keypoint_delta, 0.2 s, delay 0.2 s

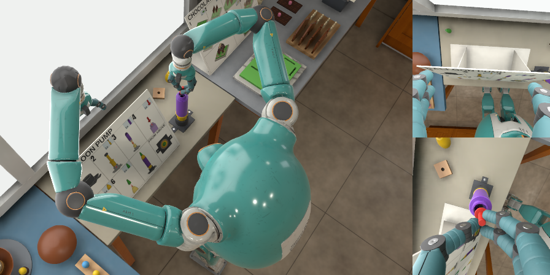R -11 1206 767, 1 100 0, 96 0 -29, 1, tips 0 -10 145, 12 10 147, -12 6 145. L -299 1090 557, 0 100 0, 60 0 80, 126, tips 0 75 145, 12 -74 147, -12 -74 147. Base. Camera 1466, 6 90 43, 100 -6 0

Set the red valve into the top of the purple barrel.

R494518498507500503507499503t500504498i500495498m500500500 L500500500 B500500500
